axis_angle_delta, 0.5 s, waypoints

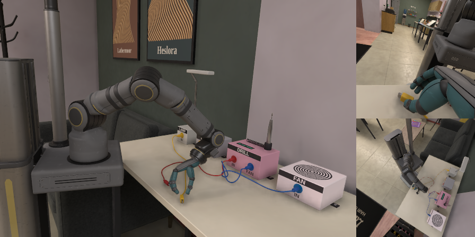R 361 -188 34, -13 -46 -88, -97 24 1, 22, tips 12 22 104, 18 57 105, 4 57 105. Base. Camera 126 -905 460, 27 93 -23, 96 -27 4

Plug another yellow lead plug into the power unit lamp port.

position: -0.1 -0.3 -1.7; rotation: -0.19 -0.35 0.91 0.3; thumb: 0.0 0.0 0.0; index: 0.0 0.0 0.0; middle: 0.0 0.1 0.0
base: 0.0 0.0 0.0
